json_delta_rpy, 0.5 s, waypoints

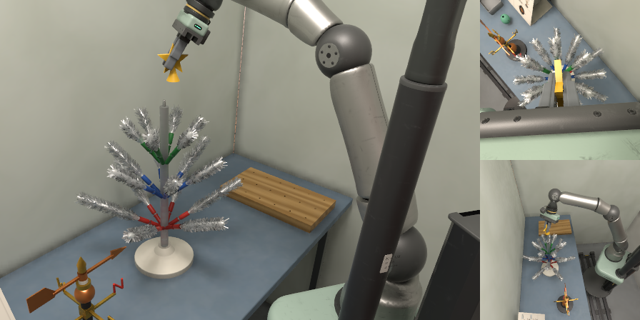R 526 338 541, 0 49 -87, 100 -1 0, 8. Base. Camera -441 520 787, 83 -33 -45, -33 -94 8

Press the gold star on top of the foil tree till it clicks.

{"arm": {"position": {"x": -14.0, "y": 22.3, "z": -32.1}, "rotation": {"roll": 0.5, "pitch": -0.1, "yaw": 0.0}, "grip": 0.00}}
